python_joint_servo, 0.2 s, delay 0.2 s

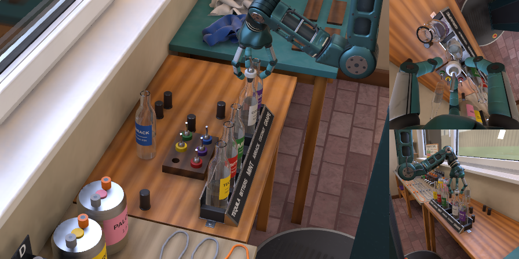R joints -9 -11 129 -36 -96 -127, 333 -23 233, 0 0 -100, -58 82 0, 52, tips 0 -35 152, 29 17 152, -30 17 152. Torso joints 802. Base. Camera -208 1405 1174, 36 -71 -60, -88 -46 3
arm.servo_j([-0.163, -0.200, 2.248, -0.622, -1.672, -2.209])
arm.gripper.move(0.052)
arm.move_thumb(0.000, -0.035, 0.152)
arm.move_index(0.029, 0.017, 0.152)
arm.move_middle(-0.030, 0.017, 0.152)
torso.move(0.802)
base.move(0.000, 0.000, 0.000)

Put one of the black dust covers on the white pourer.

arm.servo_j([-0.166, -0.136, 2.373, -0.644, -1.826, -2.320])
arm.gripper.move(0.041)
arm.move_thumb(0.000, -0.029, 0.152)
arm.move_index(0.024, 0.014, 0.151)
arm.move_middle(-0.024, 0.014, 0.152)
